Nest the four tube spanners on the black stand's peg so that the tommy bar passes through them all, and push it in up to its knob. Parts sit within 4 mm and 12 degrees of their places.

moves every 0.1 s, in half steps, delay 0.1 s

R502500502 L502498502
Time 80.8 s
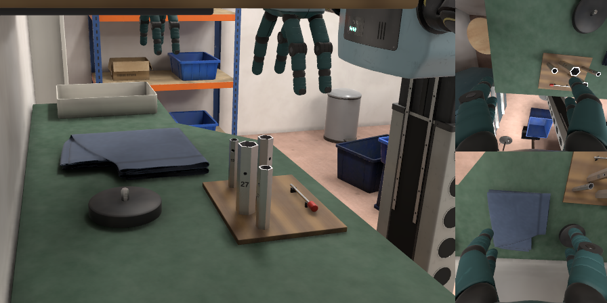C520 R465541531500600501537501407111t519434631i519566631m481566631r481434631e501498598 L522537432500600500464500593112t519566631i519434631m481434631r481566631e598494428

B500500506
B500500521
B500500539
B500500551
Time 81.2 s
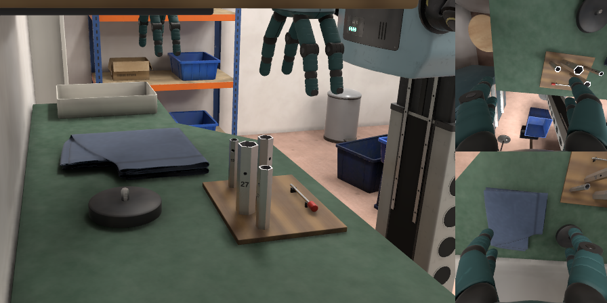C520 R466542523500600500542500409111t519434631i519566631m481566631r481434631e499498592 L530537427501600500458500591112t519566631i519434631m481434631r481566631e606494428

B500500554
B500500548
R501498504 B500500534
B500500515
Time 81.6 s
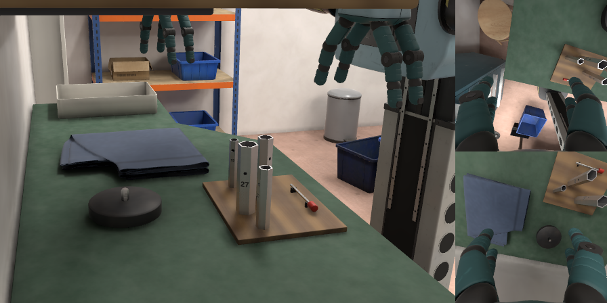C520 R473541503500600501555501416111t519434631i519566631m481566631r481434631e495498576 L549537417500600500446500584112t519566631i519434631m481434631r481566631e623494429

hold
hold
hold
hold
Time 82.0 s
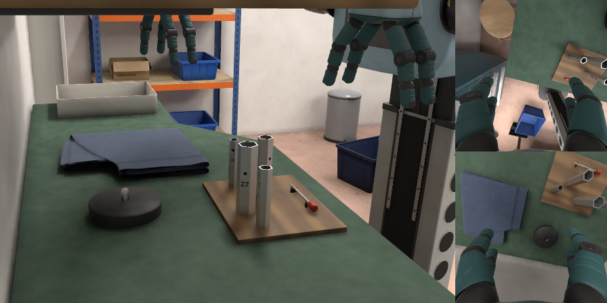C520 R472542503500600501555501416111t519434631i519566631m481566631r481434631e494498576 L549537418500600500445500584112t519566631i519434631m481434631r481566631e624494429

hold
hold
hold
hold
R502506502e501508496 L501506504e496508499
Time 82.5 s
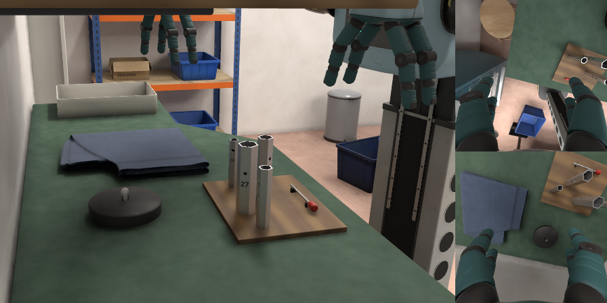C520 R473541503500600501555501416111t519434631i519566631m481566631r481434631e495498576 L549537417500600500445500584112t519566631i519434631m481434631r481566631e624494429

R502520502e501522496 L502520502e496520499
R502536502e501538496 L502536502e496536499
R501552504e500550498 L502552502e496548499
R501562504e500558498 L500562502e496556499
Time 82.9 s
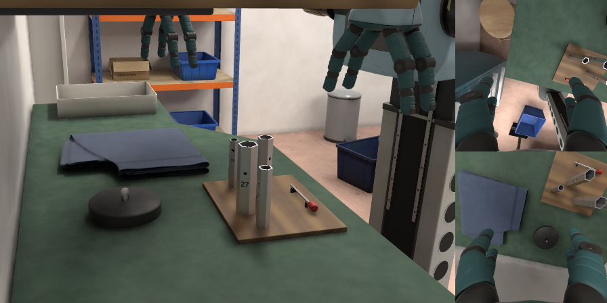C520 R473545503500600501555501416111t519434631i519566631m481566631r481434631e494503576 L549541417500600500445500584112t519566631i519434631m481434631r481566631e624499429

R501564504e500562498 L502564502e496560499
R502562502e501562496 L502562502e496560499
R502558502e501560496 L502556502e496558499
R502554502e501558496 L501552504e496556499
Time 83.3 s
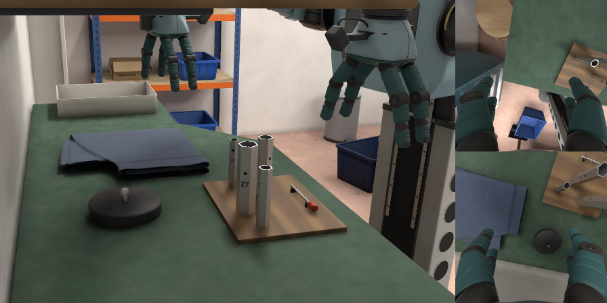C520 R473556503500600501555501416111t519434631i519566631m481566631r481434631e494513576 L549552417500600500445500584112t519566631i519434631m481434631r481566631e624509429

R502552502e501556496 L501550504e496554499
R501552504e501554496 L501552504e496552499
R501552504e501554496 L502552502e496552501
R499554504e501556496 L502554502e496554501
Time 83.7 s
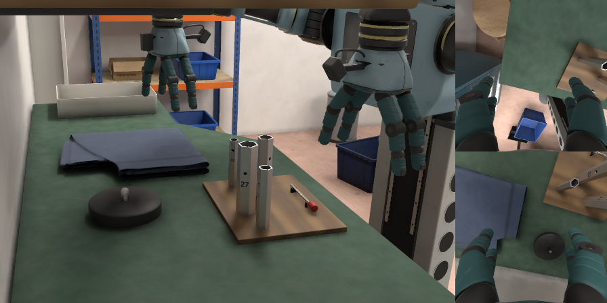C520 R473565503500600501555501416111t519434631i519566631m481566631r481434631e494521576 L549560418500600500445500584112t519566631i519434631m481434631r481566631e624517429

R500552502e501556496 L500550502e494554501
R502542502e503552494 L500540502e494550501
R502526502e503536494 L502524502e494534501
hold
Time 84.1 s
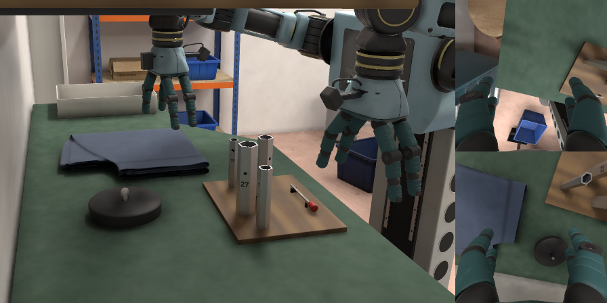C520 R473573503500600501555501416111t519434631i519566631m481566631r481434631e494530576 L549568417500600500445500584112t519566631i519434631m481434631r481566631e624526429

L501502504
hold
hold
hold
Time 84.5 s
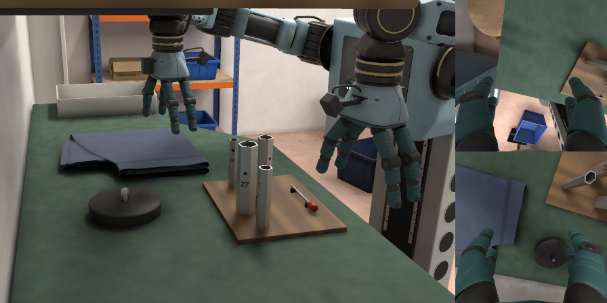C520 R473574503500600501555501416111t519434631i519566631m481566631r481434631e495530576 L549569418500600500445500584112t519566631i519434631m481434631r481566631e624526429

R502500502500492500500t500508500i500492500m500492500r500508500
R502500502500482498500t500512500i500488500m500488500r500512500
R502502502500468498500t500511500i500489500m500489500r500511500
R504504501500460498500t500511499i500490499m500490499r500510499
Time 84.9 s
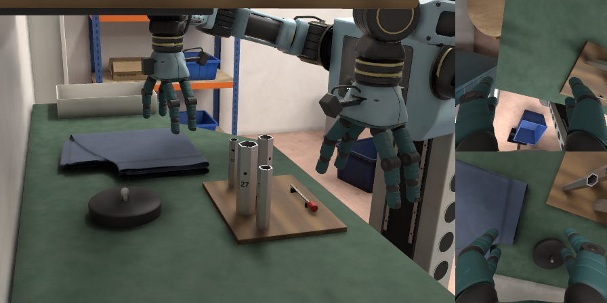C520 R473574503500600501562500421094t519445631i519556632m481556632r481444632e495531575 L549569418500600500445500584112t519566631i519434631m481434631r481566631e624526429

R504508501500456500500t500511500i500489500m500489500r500511500
R506510501500452500500t500511500i500489500m500489500r500511500
R506510501500452500500t500512500i500488500m500488500r500512500
R506512499500452502500t500512500i500489500m500489500r500511500
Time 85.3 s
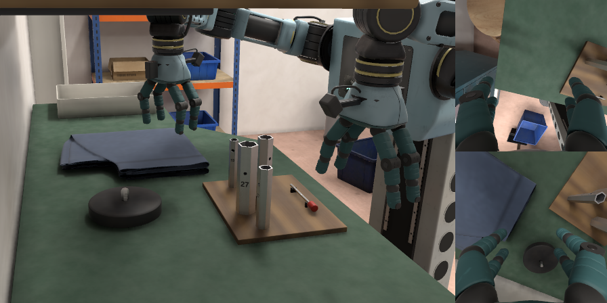C520 R473576503501600501580500440068t519459631i519543631m481543631r481457631e494532575 L549569418500600500445500584112t519566631i519434631m481434631r481566631e624526429

R506512499500452502500t500512500i500489500m500489500r500511500
R506512499498452502500t500512500i500488500m500488500r500512500
R508512499498452500500t500505500i500488500m500488500r500512500
R508512499498452500500t500505500i500495500m500495500r500505500
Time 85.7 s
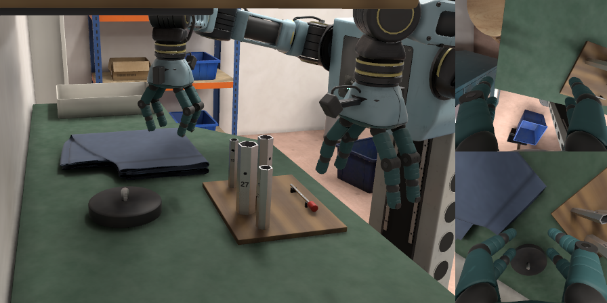C520 R474578502500600501594501465041t519473631i519530632m481530632r481470632e494533576 L549569418500600500445500584112t519566631i519434631m481434631r481566631e624526429

R508512499500452500500t500504500i500494500m500494500r500506500
R510510500502450500500t500505499i500494499m500494499r500506499
R510508498504452501500t500510497i500484496m500484496r500516496
R510506498504452501500t500501500i500498500m500498500r500502500
